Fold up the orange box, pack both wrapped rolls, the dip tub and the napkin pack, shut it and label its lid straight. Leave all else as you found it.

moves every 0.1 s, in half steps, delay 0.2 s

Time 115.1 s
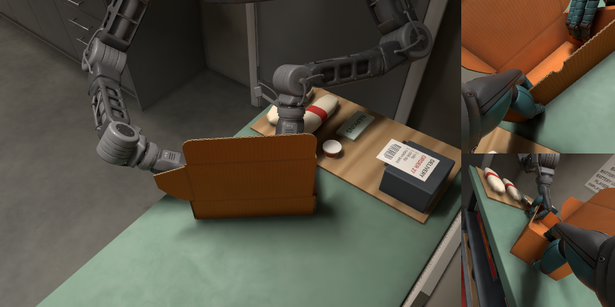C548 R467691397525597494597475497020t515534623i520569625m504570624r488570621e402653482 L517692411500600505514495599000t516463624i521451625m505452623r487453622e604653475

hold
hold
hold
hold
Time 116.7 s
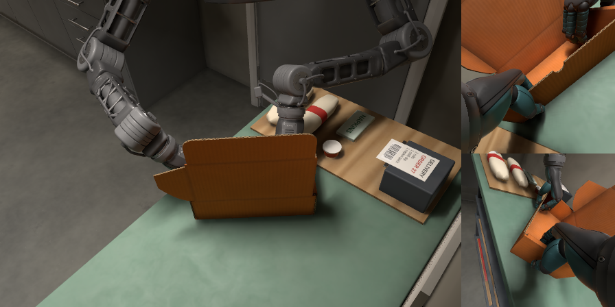C548 R467690397497600494600503496020t515533624i521567624m504568623r488568620e402649477 L517692411500600505514495599000t516464624i521451625m505452623r487453622e604653475

R497500503499498470500
R498498501499500470500
R501496502500500481500i500485496m500495499r500496499
R504496501t504529486m500495498
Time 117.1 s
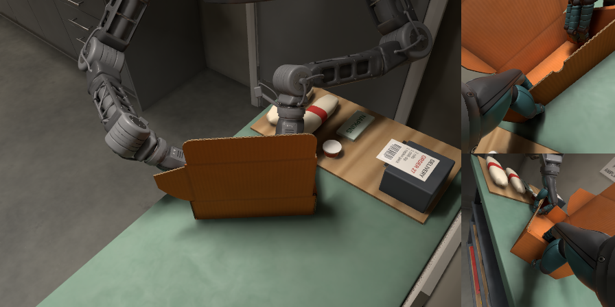C548 R466691397515599494599485497018t515535623i520567624m504569624r488569621e401651481 L517692411500600505514495599000t516464624i521451625m505452623r487453622e604653475

Rt504530486i500484495m500493498
Rm500493498r501496499
Rt504530486
hold
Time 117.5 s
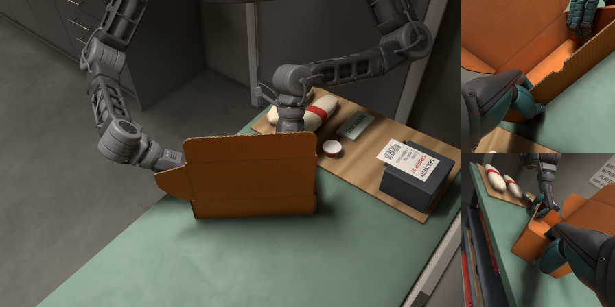C548 R466691397520598494598480497013t515538622i521564624m504566623r487567620e401651481 L517692411500600505514495599000t516464624i521451625m505452623r487453622e604653475

R510496503i499488496m500497499r500497500
Ri499490497
Rr500497500
Ri500490497r500497499
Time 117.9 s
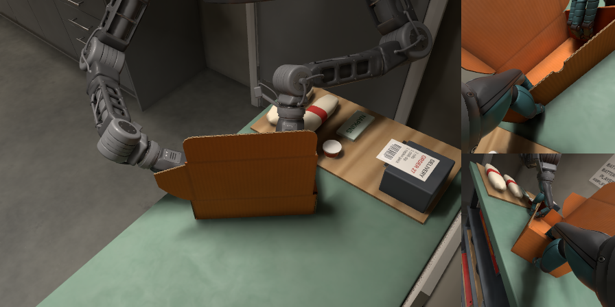C548 R466691397520598494598480497008t515539622i520561623m504563623r488564620e401651481 L517692411500600505514496599000t516464624i521451625m505452623r487453622e604653475

R505496504500498492500t505530485i500488496m500495499r500496499
R499496504499498483500
R497496503500500481500t505529485
R495494503499500483500i500488496m500496499r500496499
